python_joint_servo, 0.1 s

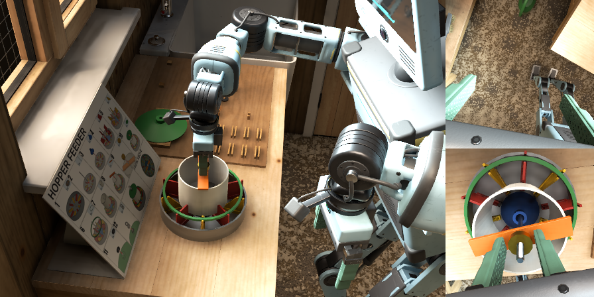R joints 117 24 -96 91 96 -86 -105, 510 -87 167, 0 1 -100, -15 -99 -1, 37. L joints 17 126 26 110 131 -94 31, 359 376 398, 0 0 -100, 0 -100 0, 110. Torso joints 458. Base. Camera 633 862 1082, -13 -73 -67, -99 15 4
right.servo_j([2.034, 0.416, -1.670, 1.587, 1.676, -1.506, -1.829])
right.gripper.move(0.037)
left.servo_j([0.294, 2.206, 0.445, 1.912, 2.289, -1.647, 0.539])
left.gripper.move(0.110)
torso.move(0.458)
base.move(0.000, 0.000, 0.000)

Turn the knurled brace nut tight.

right.servo_j([2.019, 0.413, -1.659, 1.579, 1.669, -1.515, -2.330])
left.servo_j([0.289, 2.206, 0.444, 1.913, 2.287, -1.644, 0.538])
torso.move(0.459)
